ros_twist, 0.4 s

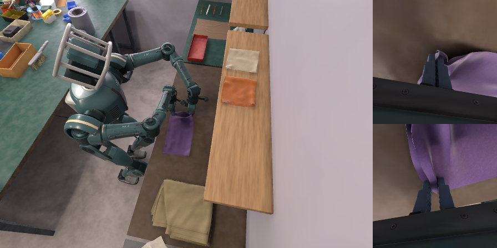R 379 157 794, 8 -8 -99, 0 -100 8, 14. L 500 162 814, -5 -6 -100, 4 -100 6, 2. Base. Camera 598 -609 1929, -9 52 -85, 99 17 0

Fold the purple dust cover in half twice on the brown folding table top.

right_twist: {linear: {x: -0.001, y: -0.005, z: 0.000}, angular: {x: 0.00, y: 0.00, z: 0.00}}
right_gripper: {position: 0.010}
left_twist: {linear: {x: 0.000, y: 0.000, z: 0.000}, angular: {x: 0.00, y: 0.00, z: 0.00}}
left_gripper: {position: 0.000}
cmd_vel: {linear: {x: 0.000, y: 0.000}, angular: {z: 0.000}}
